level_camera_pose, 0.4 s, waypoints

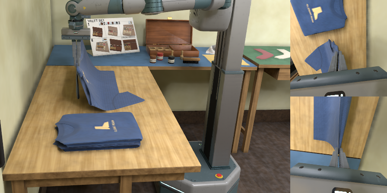R -391 466 2171, 0 100 0, -99 0 -14, 6. L -300 465 1555, 0 100 1, -99 0 -14, 4. Base. Camera 710, 2 37 93, 100 -5 0
R402617793500600500401500486006 L425616639500600501401500486004 B500500500

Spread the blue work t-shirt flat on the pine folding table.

R402612793500600500401500486006 L425612639500600501401500486005
